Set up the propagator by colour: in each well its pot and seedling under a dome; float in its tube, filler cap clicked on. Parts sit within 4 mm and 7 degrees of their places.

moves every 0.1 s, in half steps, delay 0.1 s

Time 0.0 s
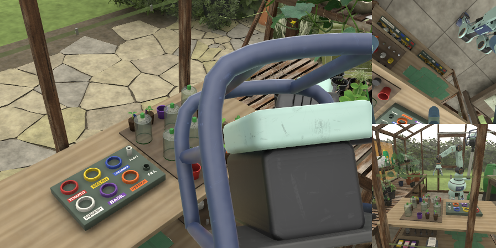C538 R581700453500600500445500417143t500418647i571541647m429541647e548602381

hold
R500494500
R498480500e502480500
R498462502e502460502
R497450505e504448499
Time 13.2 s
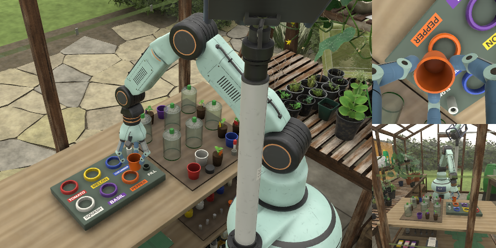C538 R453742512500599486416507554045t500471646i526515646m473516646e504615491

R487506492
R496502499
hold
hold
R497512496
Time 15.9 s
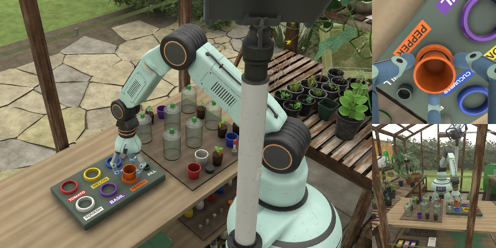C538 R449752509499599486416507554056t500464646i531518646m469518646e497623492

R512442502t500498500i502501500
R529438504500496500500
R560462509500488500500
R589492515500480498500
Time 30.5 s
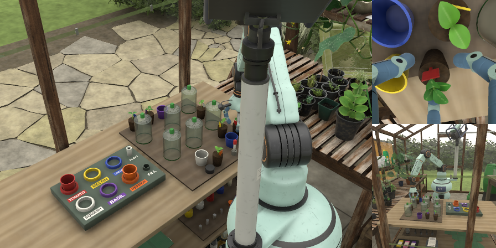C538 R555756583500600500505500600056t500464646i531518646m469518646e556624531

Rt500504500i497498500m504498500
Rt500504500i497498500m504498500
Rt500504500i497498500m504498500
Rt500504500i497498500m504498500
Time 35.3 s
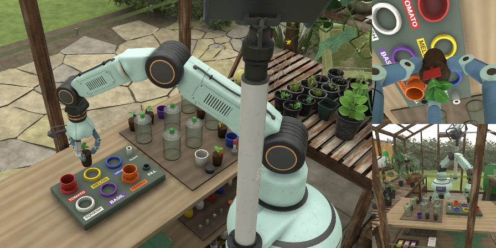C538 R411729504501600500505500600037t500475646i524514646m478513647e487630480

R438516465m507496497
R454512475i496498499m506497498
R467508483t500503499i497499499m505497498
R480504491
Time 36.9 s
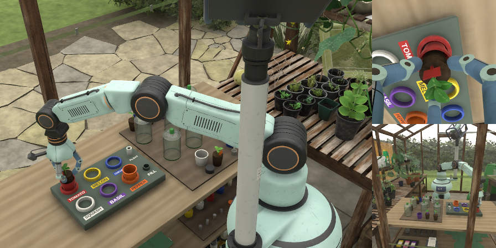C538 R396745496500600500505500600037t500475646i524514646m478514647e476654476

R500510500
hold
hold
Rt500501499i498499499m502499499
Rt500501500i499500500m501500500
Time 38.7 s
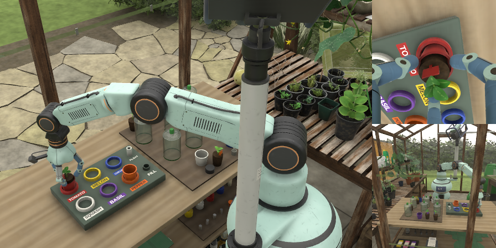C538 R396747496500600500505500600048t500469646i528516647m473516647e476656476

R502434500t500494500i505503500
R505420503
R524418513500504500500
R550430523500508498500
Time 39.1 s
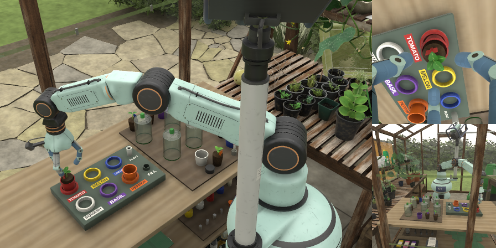C538 R397732497499600500505500600061t500462646i533519647m467519647e478648476

R574454535500512498500
R591482543500516500500
R596496544500520500500
R596496544500522498500
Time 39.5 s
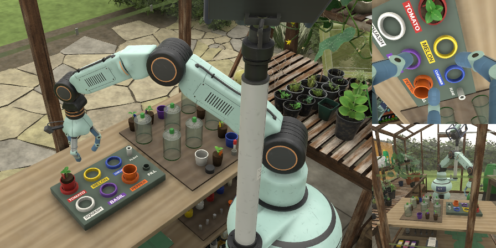C538 R415724505499600500516500599061t500462646i533519647m467519647e488627479

R598496544500522498500
R598498546500524498500
R596498546500526498500
R596496546500526498500
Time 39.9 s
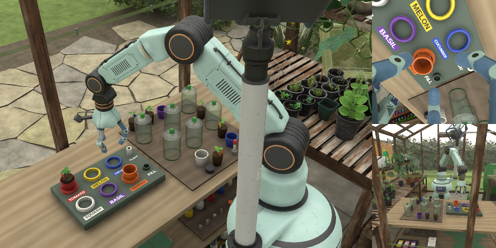C538 R436723514499600500533500594061t500462646i533519647m467519647e500614483

R598496546500528498500
R596498544500528498500
R596498544502530500500
R598498546502530500500
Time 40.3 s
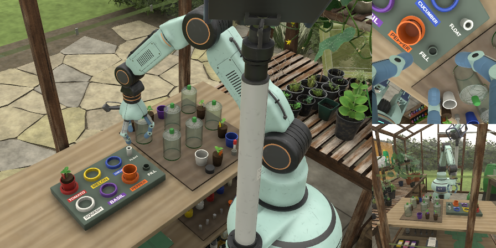C538 R458723524500600500553500585061t500462646i533519647m467519647e512606487

R598498546500530498500
R598500546500530498500
R596504546500530498500
R596510544500530498500
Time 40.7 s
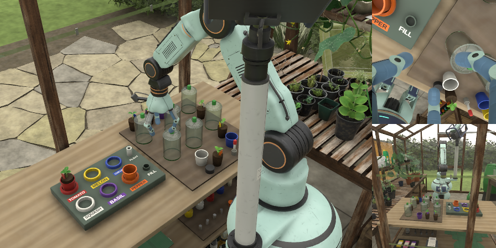C538 R479723534499600500571500571061t500462646i533519647m467519647e523600491

R596516544500530498500
R594520544502528498500
R594524544502526500500
R594528544500526500500
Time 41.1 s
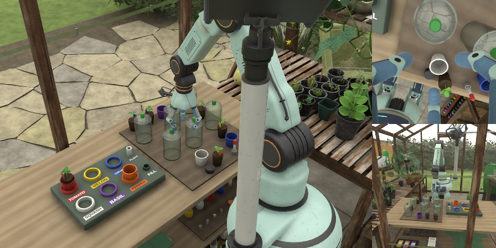C538 R501726544500600500585500553061t500462646i533519647m467519647e532599496

R593530543500524498500
R594530544502524498500
R591528543502522498500
R591528543500520498500
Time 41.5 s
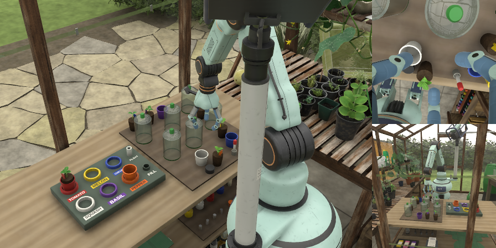C538 R521733553500600500593500536061t500462646i533519647m467519647e539601504

R589530543500518500500
R583534538502516500500
R568538532502512498500
R550540523502508498500
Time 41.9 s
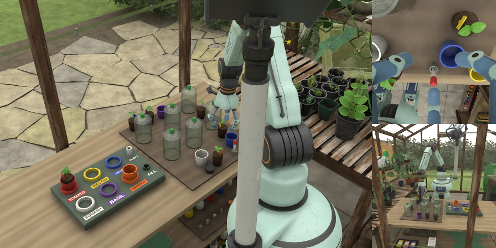C538 R540740562499600500597501524061t500462646i533519647m467519647e548605513

R533538515
R522530511500502500500
R511516504
hold
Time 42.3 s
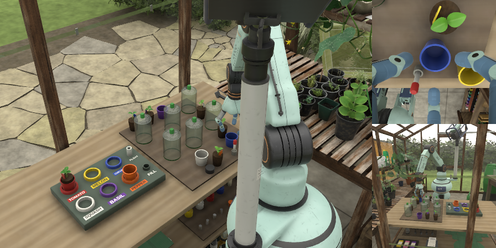C538 R547747565500600500598500521061t500462646i533519647m467519647e551611519

R500500500
hold
R500502500
R498512500
R498522500
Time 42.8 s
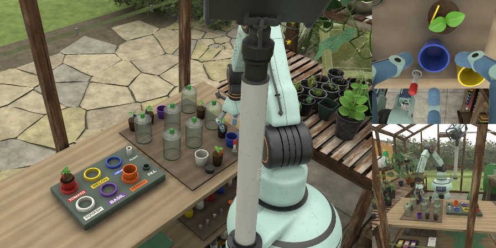C538 R547748565500600500598500521061t500462646i533519647m467519647e551611520

R498530500
R500532500
R500530500
R500528500
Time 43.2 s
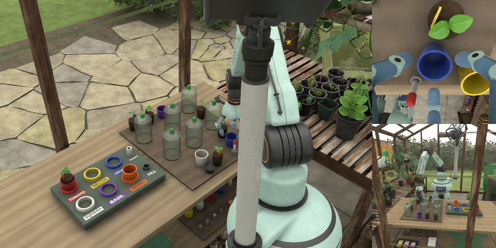C538 R547754565500600500598500521061t500462646i533519647m467519647e550615523

R500522500
R500514500
R500508500
hold
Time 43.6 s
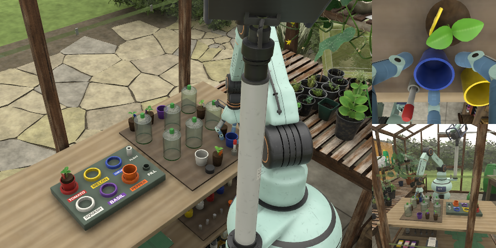C538 R547758565500600500598500521061t500462646i533519647m467519647e550619526

hold
hold
Rt500504500i496497500m505497500
hold
Rt500505500i496497500m505497500
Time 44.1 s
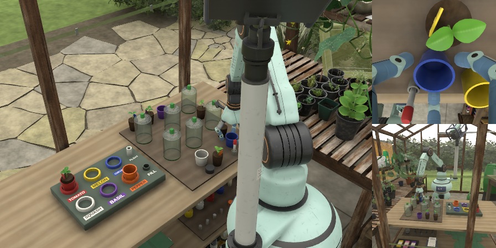C538 R547759565500600500598500521057t500463646i532518647m469518647e550619526

Rt500504500i496498500m505497500
Rt500504500i496498500m505497500
Rt500504500i496498500m505497500
Rt500502500i496498499m504498499
Rt500505498i492496497m508496496
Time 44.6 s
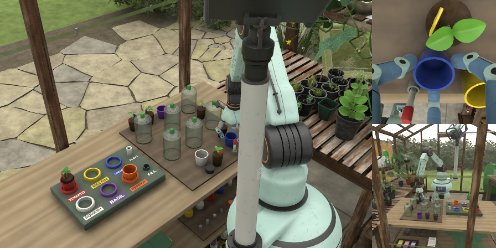C538 R547759565500600500598500521048t500468647i528516647m474515647e550619526

Rt500508497i488493496m512493495
Ri489494496
hold
hold
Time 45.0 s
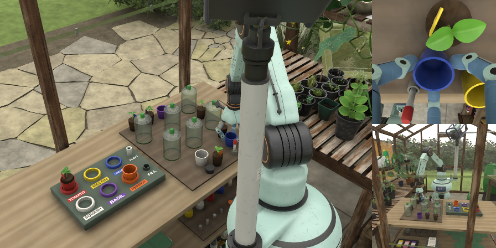C538 R547759565500600500598500521045t500469646i527515646m475514646e550619526

R500480500
R498458500
R496436499
R489422496
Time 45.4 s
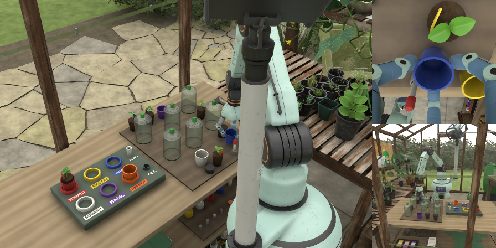C538 R547753565500600500598500521045t500469646i527515646m475514646e550616524

R474412492500498500500
R457414486
R436424479500496500500
R419438476500494500500
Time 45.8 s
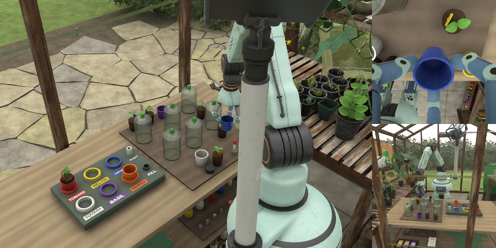C538 R540734563500600501598500522045t500469646i527515646m475514646e549604512

R413450473498494500500
R411456473498492500500
R409460471500490500500
R406466468500490500500
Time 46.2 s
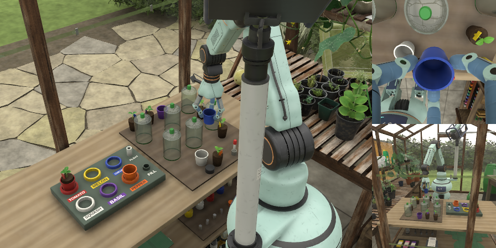C538 R520723557500600500596500528045t500469646i527515646m475514646e543598502

R404470468498490500500
R402476468498488502500
R402482468500488502500
R402488468500488500500
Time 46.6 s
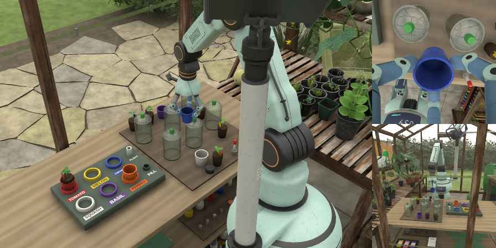C538 R499717550500600500593500536045t500469646i527515646m475514646e535597496

R402502468498488500500
R404516470498490502500
R408532469500490502500
R411544471500490502500i491493496
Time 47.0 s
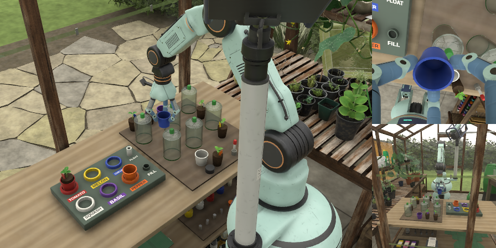C538 R477718543501600500590499543045t500469646i527515646m475514646e525601494

R413550473500490502500
R415550472500490502500
R415550472500490502500
R415552470500492500500
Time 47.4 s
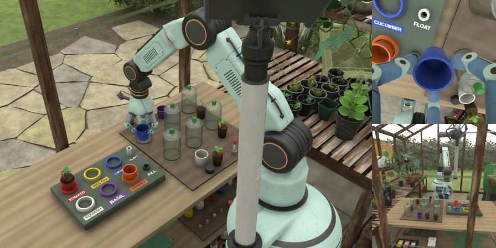C538 R458729537500600500586499550045t500468646i527514646m475514646e512610495

R417550474500494500500
R421548475500494502500
R434540478500494502500
R446532480t500508497i490495497m510495496
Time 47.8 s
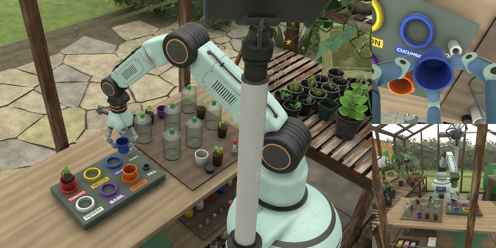C538 R440740531501600500584499555045t500468646i527514646m475514646e499623495

R457524486500498502500
R468518491500498502500
R483510494
hold
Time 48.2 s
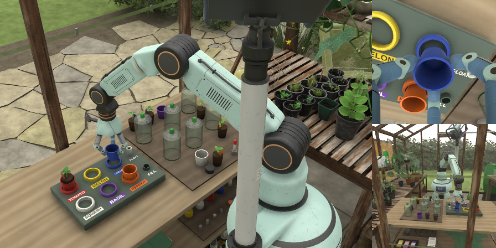C538 R431745529501600500583499556045t500469646i527515646m475514646e493631494

hold
hold
R502512502
R502524502
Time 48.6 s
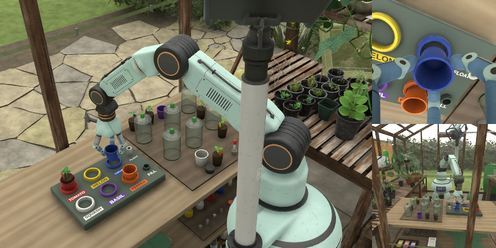C538 R431745529500600500583500556045t500469646i527515646m475514646e493632494

R502528502
R500524500500500502500
R500520500
R500516500
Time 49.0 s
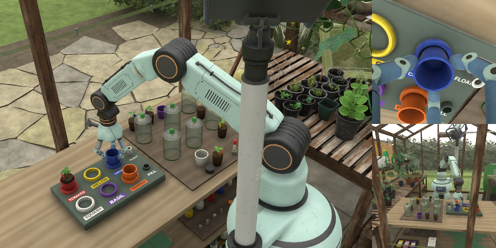C538 R432751529500600500583500556045t500469646i527515646m475514646e491635495

Rt500508498m509494497
R500502500
hold
R500500500
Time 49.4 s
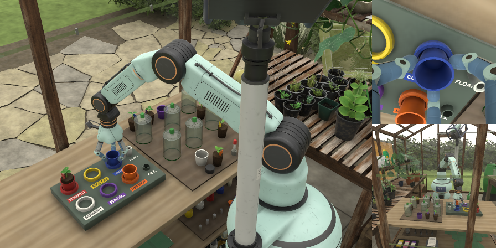C538 R432752529500600500583500556045t500469646i527515646m475514646e491636495

Rt500506499i493495498m508495498
Rt500502499i498498499m503498499
Rt500499500i501501500m499501500
Rt500497500i503502500m497502500
Rt500497500i503502500m497502500
hold
Rt500499500m496502500
Ri501501500m497502500
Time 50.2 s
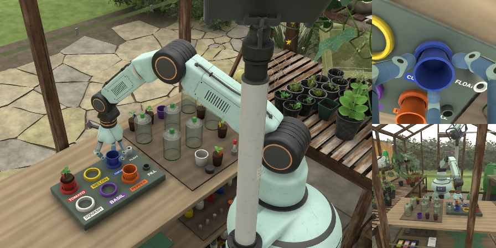C538 R432752529500600500583500556053t500465646i531517646m471516647e491636495

Rt500499500
hold
hold
hold
R500480500t500498501i502501501m498501500
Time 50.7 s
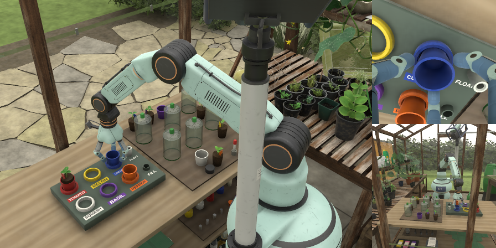C538 R432752529500600500583500556057t500464646i531518646m468518647e491636495

R500458502
R505436509500498500500t500498500i502501500
R512428525500496498500
R524438553502490498500
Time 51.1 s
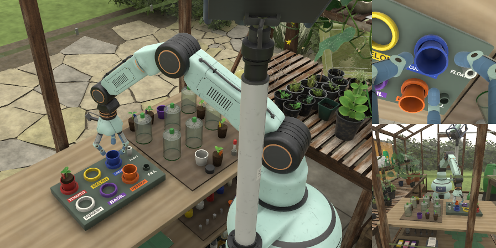C538 R432742530499600501582500557061t500462647i533519647m467519647e493631494

R536456579504486497500
R542466591506480497500
R544472590506476497500
R544472592506474499500
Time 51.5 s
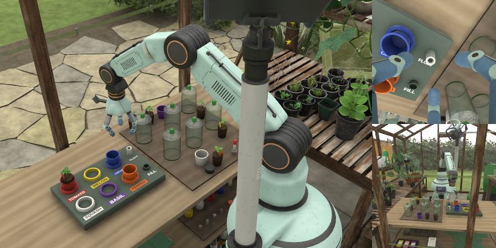C538 R440732547501600504574497567062t500461646i534519647m467519647e499627499

R545470594508474499500
R544472592508472499500
R545474594508470499500
R545480594510470499500
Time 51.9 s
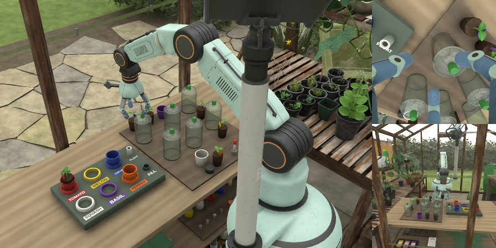C538 R450726568500600509558493581062t500461646i534519647m467519647e506626507

R544490592510470499500
R544510592508470501500
R544526590508472501500
R541540587508476501500
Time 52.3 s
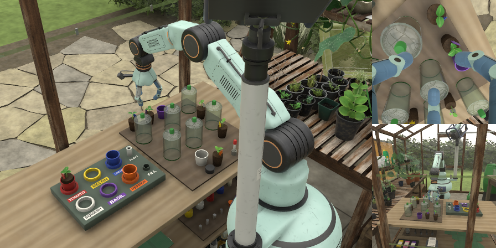C538 R461726588498599514539487591062t500461646i534519647m467519647e511630515

R541548585506478501500
R538554579506482501500
R535554572506486501500
R526554555504488501500
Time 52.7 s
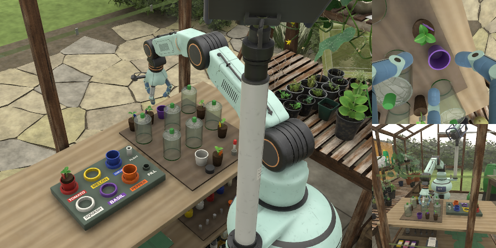C538 R469736607495598518524483596062t500461646i534519647m467519647e515643525

R518554540502492502500
R512544526502496502500
R509534517
R503518508
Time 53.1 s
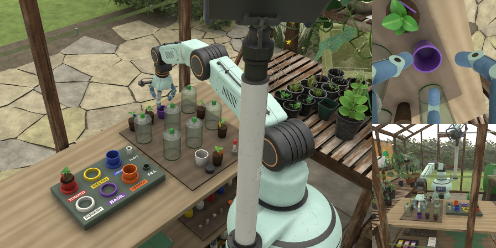C538 R473747615493598519519482597062t500461646i534519647m467519647e518656531

hold
R500500500
hold
R500502500
R501510494
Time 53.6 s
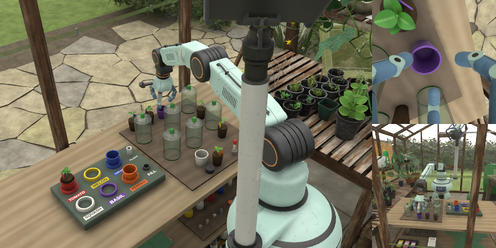C538 R474748615493598520519482596062t500461646i534519647m467519647e518658532

R502522490
R503530491
R502532498
R500530500
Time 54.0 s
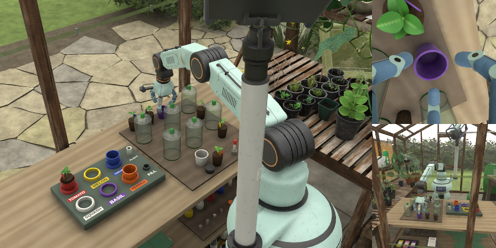C538 R474753614493598520519482597062t500461646i534519647m467519647e518658532

R500526500
R500520500
R500514500
hold
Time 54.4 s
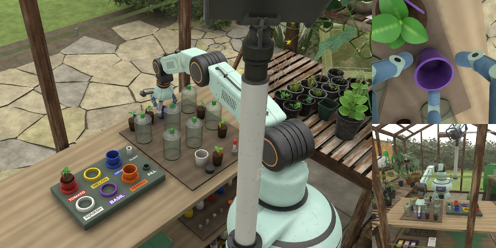C538 R474758614493598520519482596062t500461646i534519647m467519647e518662532

hold
hold
Rt500505500i496498500m505497500
hold
Rt500505500i496498500
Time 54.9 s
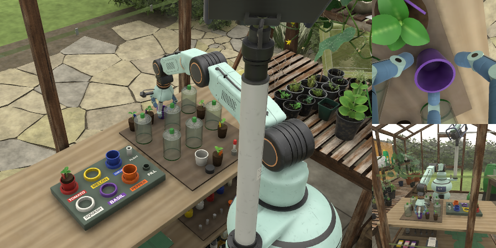C538 R474759614493598520519482596057t500464646i532518647m469518647e517663532

Rt500504500i496498500m505497500
Rt500504500i496498500m505498500
Rt500504500i496498500m505497500
Rt500501500i499499500m502499499
Rt500504499i494497498m506497498
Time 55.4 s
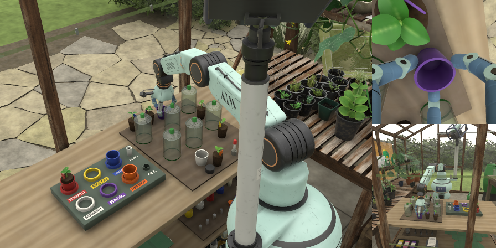C538 R474759614493598520519482596047t500469647i528516647m474515647e517663532

Rt500507498i490494497m510494496
Rt500509497i488494496m512493496
hold
Rm511494496
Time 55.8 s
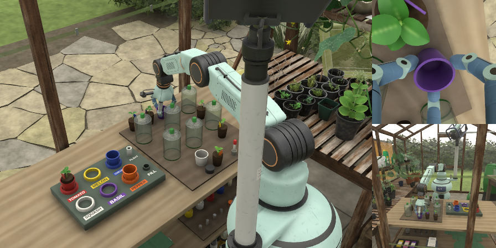C538 R474759614493598520519482596045t500470646i527515646m475514647e517663532

Ri490494496
hold
hold
R500480500
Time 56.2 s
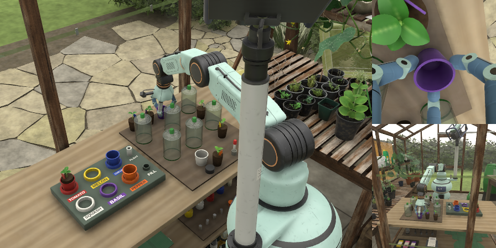C538 R474759614493598520519482596044t500470646i527515646m475514647e517663532

R500456498
R497430492
R493416483
R490404473
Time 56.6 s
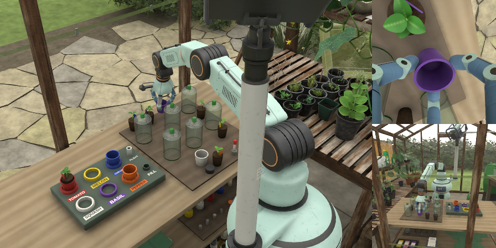C538 R474748613493598520519482596044t500470646i527515646m475514647e518655531

R488402463
R482408448
R475422431500502498500
R471440417
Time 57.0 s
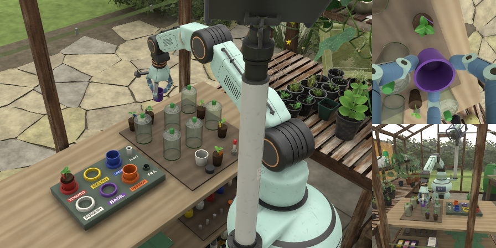C538 R470727603493598520519482596044t500470646i527515646m475514647e518636524

R468454408498502500500
R467462404498504500500
R467468402
R464480398498504498500
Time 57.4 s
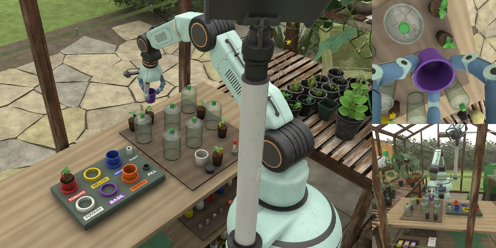C538 R463717583493598521522481596044t500470646i527515646m475514647e517620511

R464494398
R464510398500504500500
R467520400500504500500
R467526400498504500500
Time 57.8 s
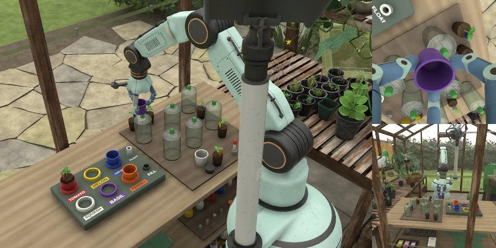C538 R455717560494598521524481595044t500470646i527515646m475514647e514611499

R465532402498504500500
R465534404500504500500
R467536402
R467536402498504500500
